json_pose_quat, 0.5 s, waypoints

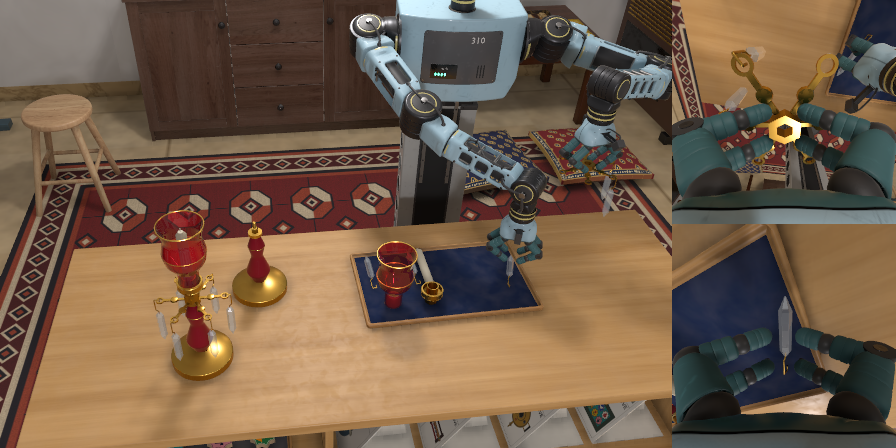R 478 119 36, 0 -1 -100, 24 97 -1, 20, tips 19 -18 109, 19 18 109, -19 18 109, -19 -18 109. L 397 278 249, 1 2 -100, 28 -96 -1, 21, tips 19 19 110, 19 -18 109, -19 -19 109, -19 19 110. Base. Camera 1699 -316 1118, -78 0 -62, 0 100 1
{"right": {"position": [0.478, 0.119, 0.036], "rotation": [0.000, 0.123, 0.992, -0.004], "gripper": 0.020, "thumb": [0.019, -0.018, 0.109], "index": [0.019, 0.018, 0.109], "middle": [-0.019, 0.018, 0.109], "ring": [-0.019, -0.018, 0.109]}, "left": {"position": [0.397, 0.278, 0.249], "rotation": [0.007, -0.990, -0.140, -0.006], "gripper": 0.021, "thumb": [0.019, 0.019, 0.110], "index": [0.019, -0.018, 0.109], "middle": [-0.019, -0.019, 0.109], "ring": [-0.019, 0.019, 0.110]}, "base": [0.000, 0.000, 0.000]}

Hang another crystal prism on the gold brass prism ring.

{"right": {"position": [0.476, 0.121, 0.026], "rotation": [0.001, 0.123, 0.992, -0.004], "thumb": [0.019, -0.017, 0.109], "middle": [-0.019, 0.017, 0.109]}, "left": {"gripper": 0.007, "thumb": [0.019, 0.011, 0.106], "index": [0.019, -0.006, 0.100], "middle": [-0.019, -0.007, 0.101], "ring": [-0.019, 0.006, 0.101]}}
